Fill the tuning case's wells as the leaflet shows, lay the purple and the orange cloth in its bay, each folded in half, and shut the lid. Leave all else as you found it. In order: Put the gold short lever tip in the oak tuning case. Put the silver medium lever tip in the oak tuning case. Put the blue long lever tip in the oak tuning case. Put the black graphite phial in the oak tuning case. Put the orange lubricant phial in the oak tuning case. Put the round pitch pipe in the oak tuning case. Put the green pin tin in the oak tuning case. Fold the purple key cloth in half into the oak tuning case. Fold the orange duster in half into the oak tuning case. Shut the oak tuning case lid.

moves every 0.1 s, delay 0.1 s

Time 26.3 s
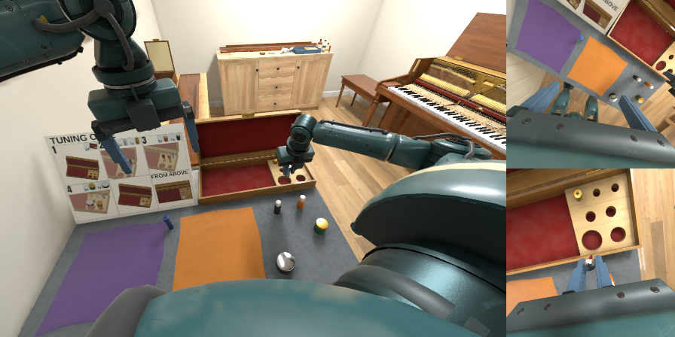C544 R531623375496597523598500521018e592565319 L457559315499600500587501550110e403520265

R505501553503500500500
R504502553503500500500
R504504551
R504512539502500500500
R502524520
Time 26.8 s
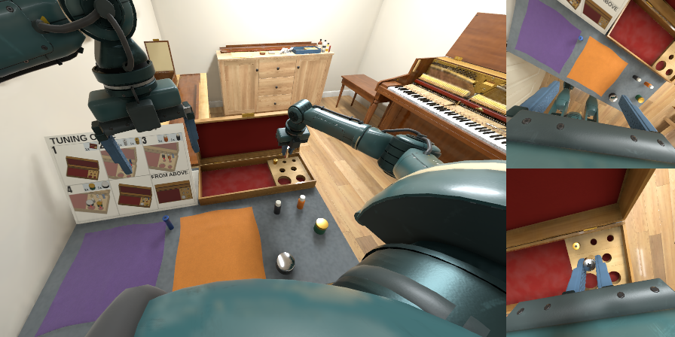C544 R533624404494597526598500521018e576567327 L457559315499600500587501550110e403520265

R501527507
R501520501
R500510500501500500500
hold
hold
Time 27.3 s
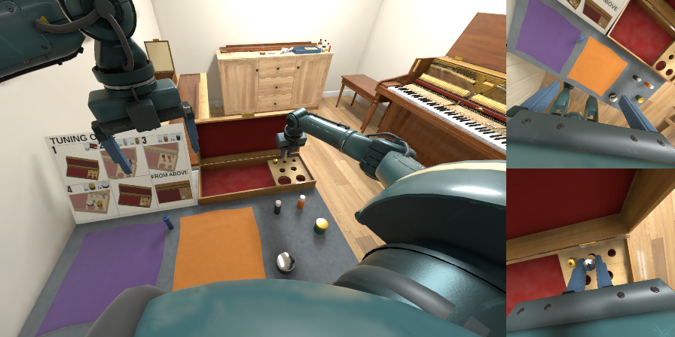C544 R533634407494596527598500520018e573571327 L457559315499600500587501550110e403520265

hold
hold
R500505500
R501509500
R500511500
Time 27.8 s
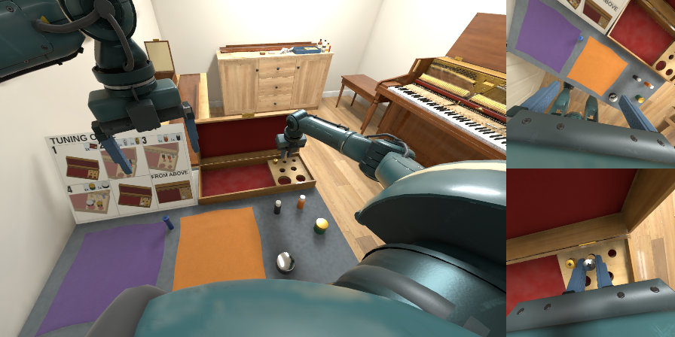C544 R533636407494596527598500520018e572571327 L457559315499600500587500550110e403520265

R500511500
R500513500
R500513500
R500509500
hold
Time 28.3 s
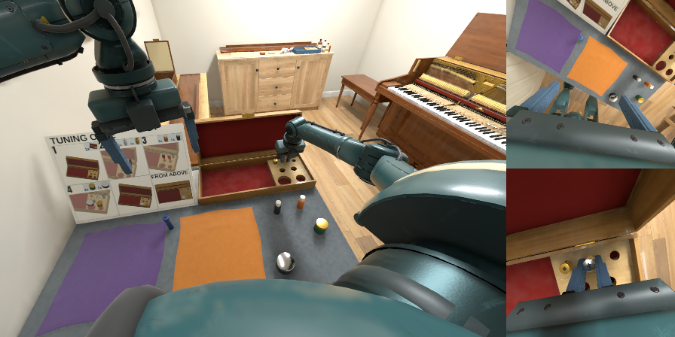C544 R533642407494596527598500520018e570574327 L457559315499600500587500550110e403520265

R500502499
hold
R500502499499500500518
hold
hold
hold
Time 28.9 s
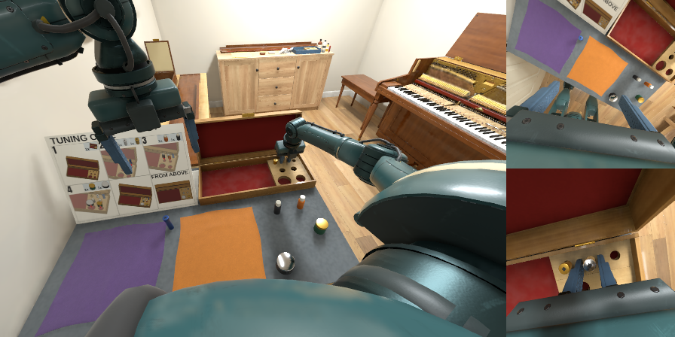C544 R534642407494596527598500520034e570574327 L457559315499600500587501550110e403520265

R499497500
R499481500
R497466498
R485466489
R472476480
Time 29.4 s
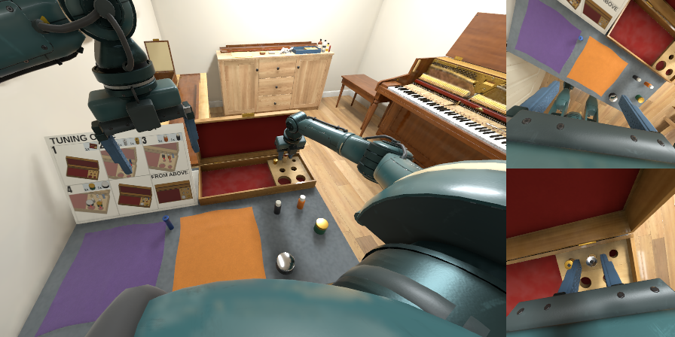C544 R532633406494596527598500520036e574570327 L457559315499600500587501550110e403520265

R463489473
R458497470
R456500468
R457500468
R457501468
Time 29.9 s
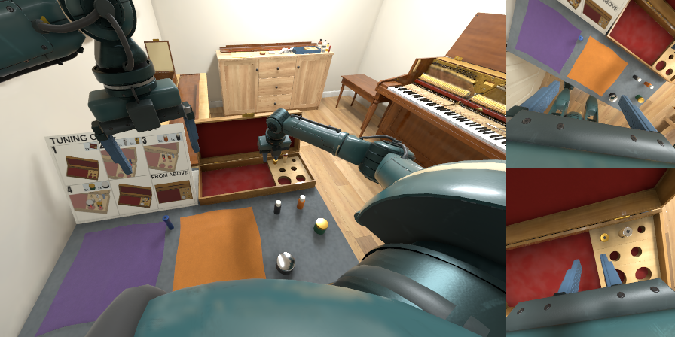C544 R511628390495596527598500520036e570573327 L457559315499600500587501550110e403520265

R457501469
R456500469
R456499468
R457499468500500501500
R457500468
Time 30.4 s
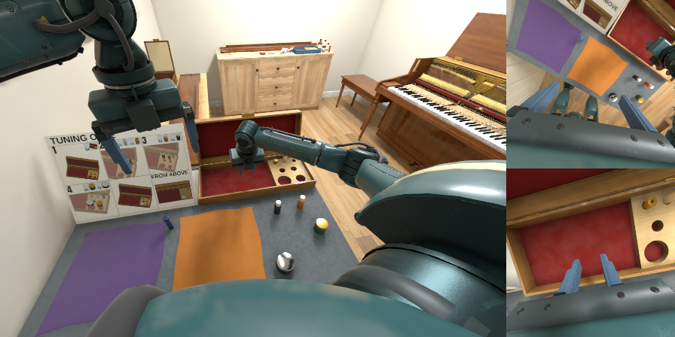C544 R487628373495596527598500520036e558578328 L457559315499600500587501550110e403520265

R457500469
R457500469
R457500468
R457500468
R457500468
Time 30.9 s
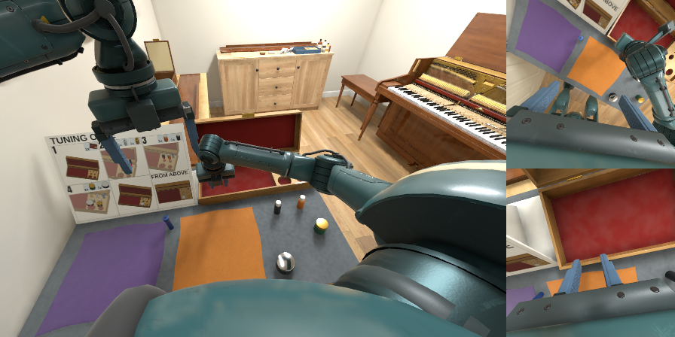C544 R464628355494596527598500520036e538582326 L457559315499600500587501550110e403520265

R456500468
R456500468
R458500469
R457499468
R459500470
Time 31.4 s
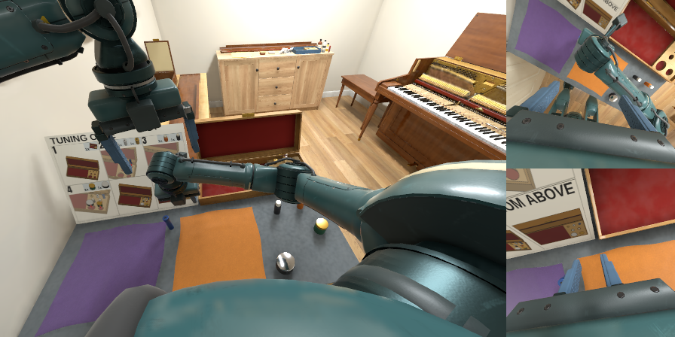C544 R440628338495596527598500520036e516582319 L457559315499600500587501550110e403520265

R470504477
R483506487
R493505495
R498502499
hold
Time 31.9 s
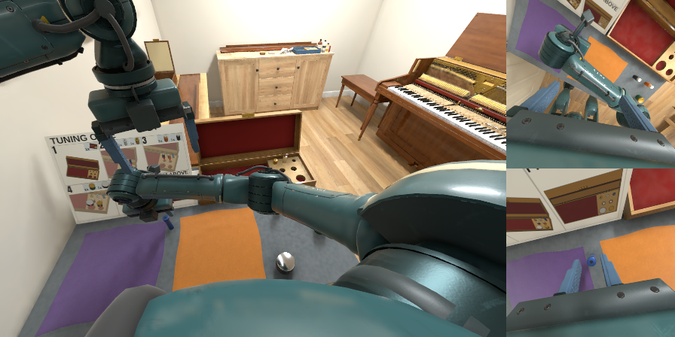C544 R429630329494596527598500520036e507581314 L457559315499600500587501550110e403520265

hold
R500507497
R499515495
R499519496
R500518499
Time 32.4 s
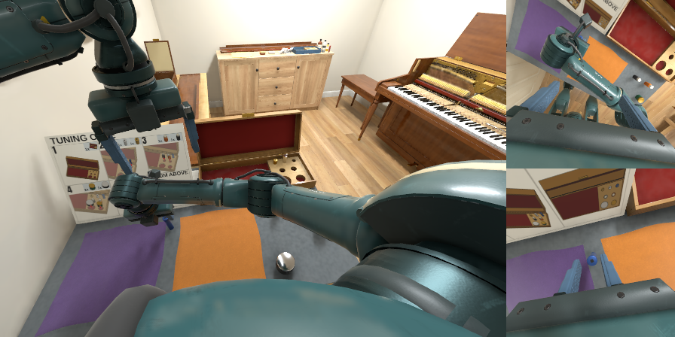C544 R428635328494596526598500520036e507583312 L457559315499600500587500550110e403520265

R500514500
R500509500
R500504500
hold
hold
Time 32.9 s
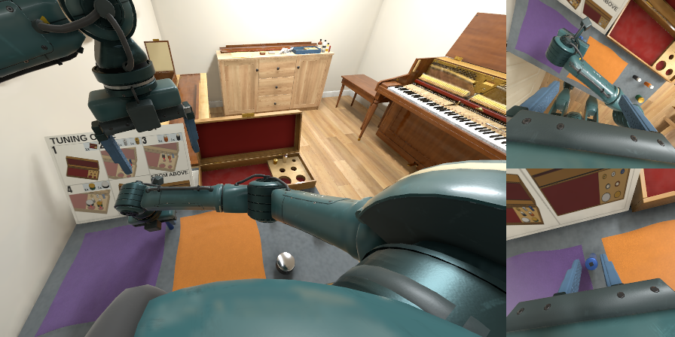C544 R428640328494596527598500520036e507585311 L457559315499600500587500550110e403520265

R500500500
R500500500500500500476
hold
hold
hold
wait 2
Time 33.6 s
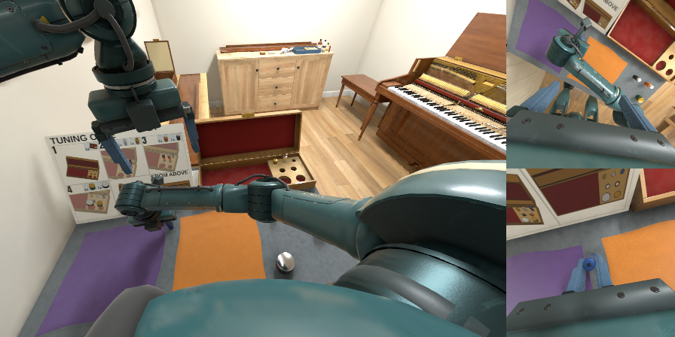C544 R428640328494596527598500520018e507585311 L457559315499600500587500550110e403520265

R500497500500500500493
R500480500500500500504
R500462501
R506455504
R514458510
R526472519
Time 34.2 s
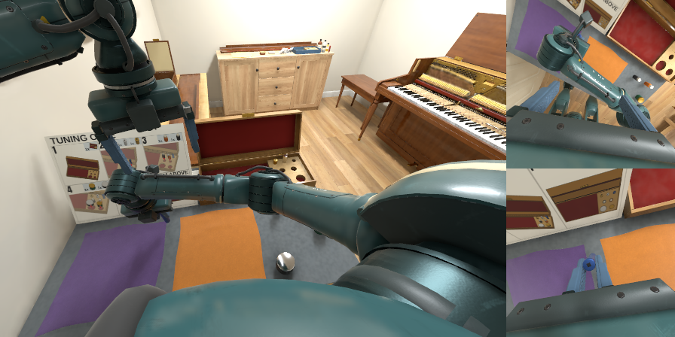C544 R430626328494596527598500521018e508581315 L457559315500600500587500550110e403520265

R537487526
R542496529
R543499529
R543501530
R543501530
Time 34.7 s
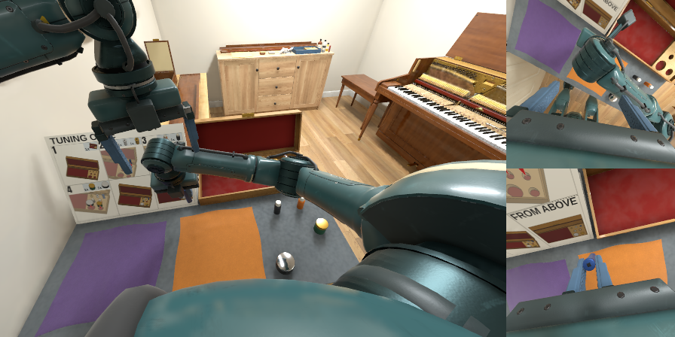C544 R451618343494596527598501521018e530580326 L457559315500600500587500550110e403520265

R543500530
R543500530
R543500530
R543500530
R543501530
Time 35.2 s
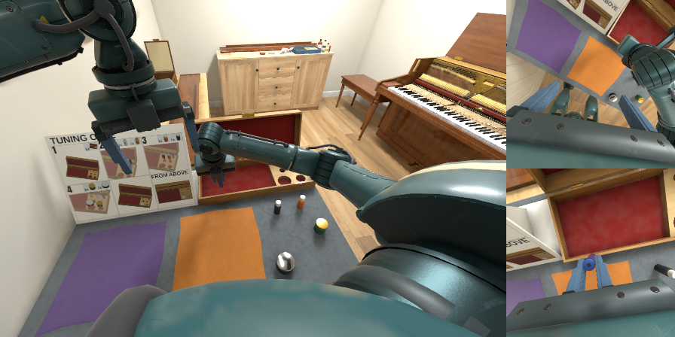C544 R474618360494596527598501521018e552577329 L457559315500600500587500550110e403520265

R543501530
R543500530
R543499530
R544500529
R543501529
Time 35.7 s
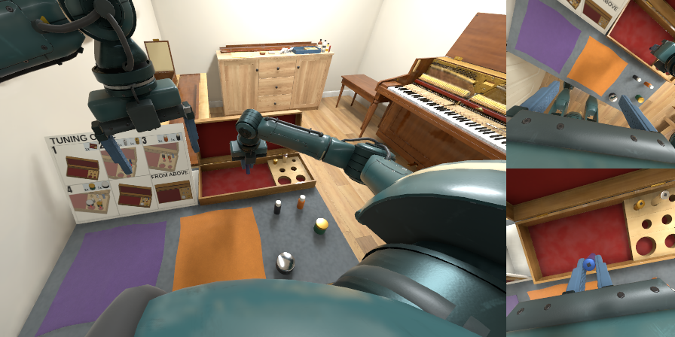C544 R498619376494596527598501521018e570572328 L457559315500600500587500550110e403520265

R543501530
R543499530501500499500
R544499530
R544500530
R543500529
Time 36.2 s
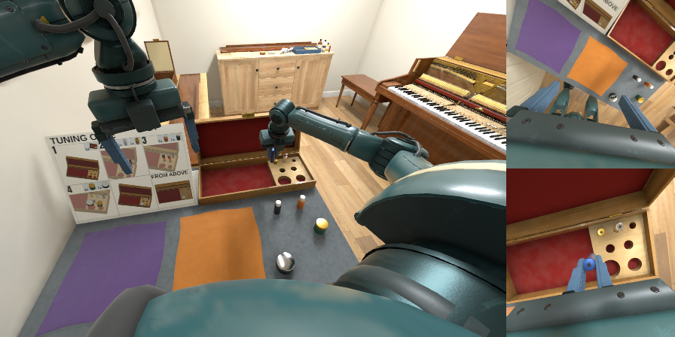C544 R522619393494596527598500521018e579568326 L457559315500600500587500550110e403520265

R542501529
R542502529
R538506526
R524518516
R509527506
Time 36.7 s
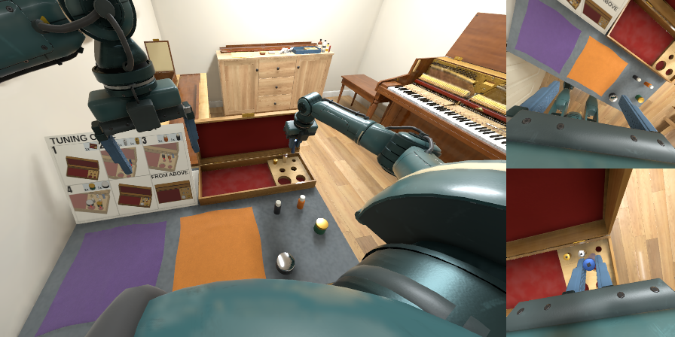C544 R543621408494596527598500521018e580566326 L457559315499600500587500550110e403520265

R501523500500500499500
R500513499
R500506500
R500502500
hold
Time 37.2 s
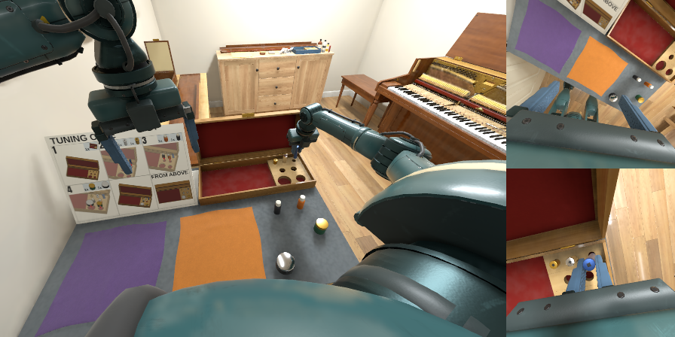C544 R544630409494596527598500521018e578569326 L457559315499600500587500550110e403520265

hold
hold
R501504500
R501509500
R500512500
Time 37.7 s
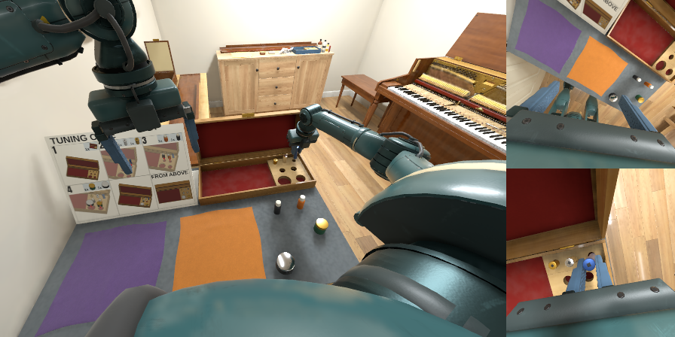C544 R545632409494596527598500521018e578570326 L457559315499600500587501550110e403520265

R500512501
R500513500
R500515499
R500516499
hold
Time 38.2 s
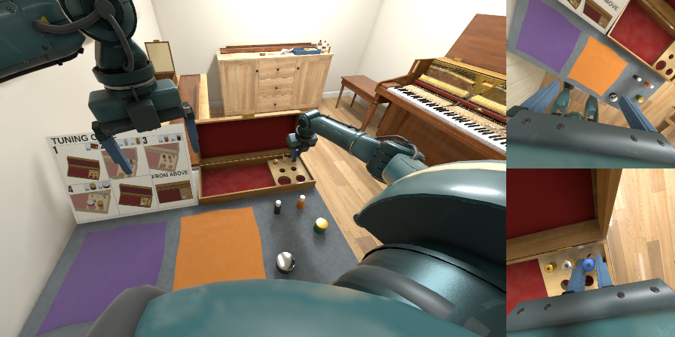C544 R545635410495596529598499520018e576571326 L458559315500600500587500550110e403520266

hold
hold
R500505498
R500498498
R500492499
R500486500
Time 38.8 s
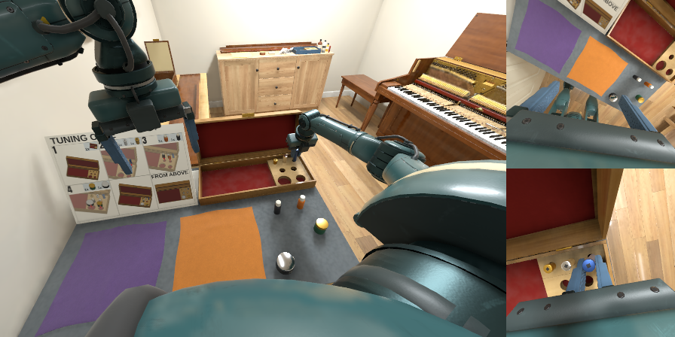C544 R545635409495596527598500521018e577570325 L457559315499600500587501550110e403520265

R500486500
R500491500
R500495500
hold
hold
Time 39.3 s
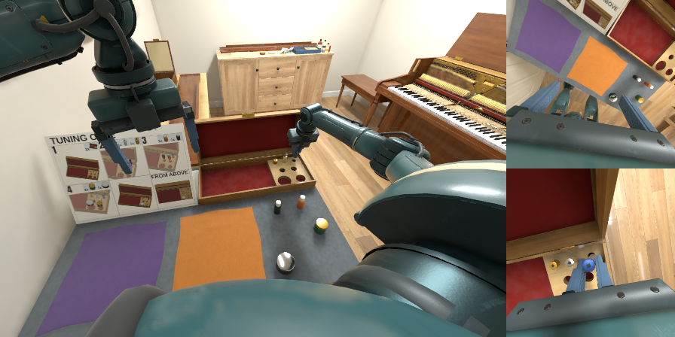C544 R544630409494596527598500521018e578569326 L457559315499600500587501550110e403520265

hold
R501505501
R501510501
R500513500
R500512500
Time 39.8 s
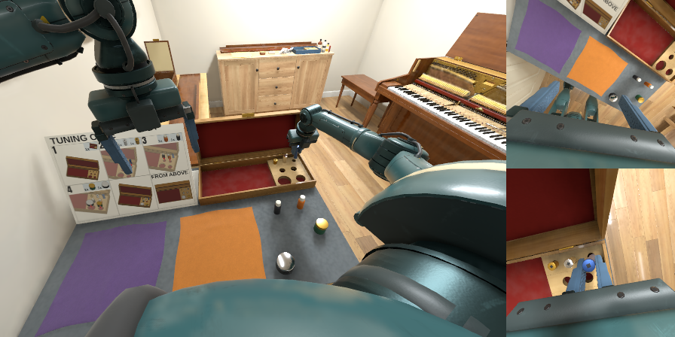C544 R545632409494596527598500521018e577570326 L457559315499600500587501550110e403520265

R500513500
R500513500
R500512499
hold
hold
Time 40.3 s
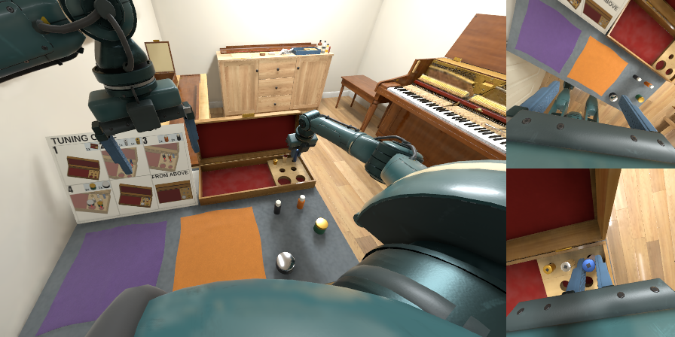C544 R545635411494595529598499520018e576571326 L458559315500600500587500550110e403520266

hold
R500504498
R500497498
R500491499
R500485500
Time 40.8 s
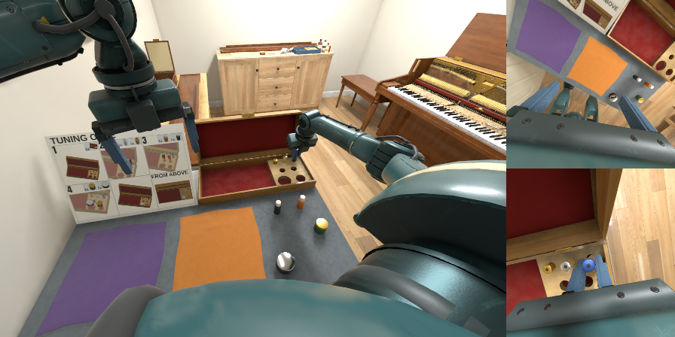C544 R545635409495596527598500521018e577570325 L457559315499600500587501550110e403520265

R500486500
R500491500
R500495501
R500498500
hold
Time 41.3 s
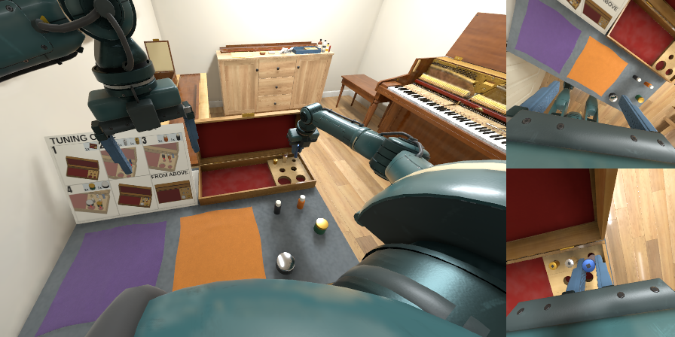C544 R545630410494596527598500521018e578569326 L457559315499600500587501550110e403520265

hold
R500505501
R500510501
R500512500
R500511500
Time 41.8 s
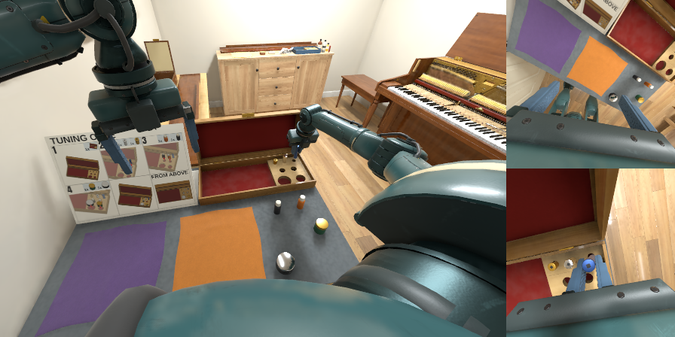C544 R545632410494596527598500521018e576570326 L457559315499600500587501550110e403520265

R500513500
R500513500
R500510499
hold
hold
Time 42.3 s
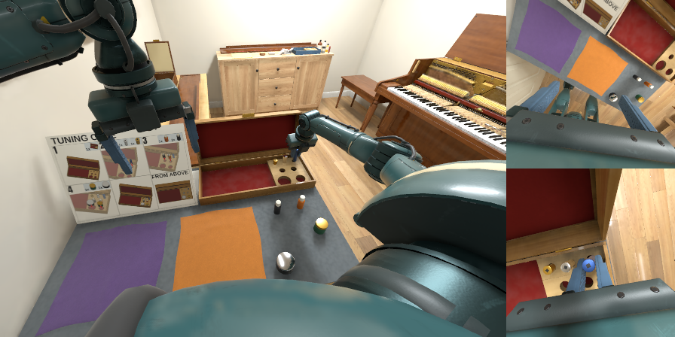C544 R545636411494596529598499520018e576571326 L458559315500600500587500550110e403520266

hold
R500511498498500500518
hold
R500508500
hold
R500495499
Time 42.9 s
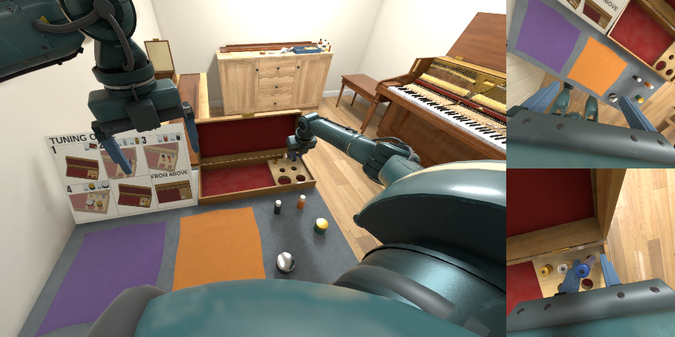C544 R545638410495596527598500520036e575572326 L457559315499600500587501550110e403520265

R499482497
R497469492
R491474476e527488491
R484488460e531491486
R481498452
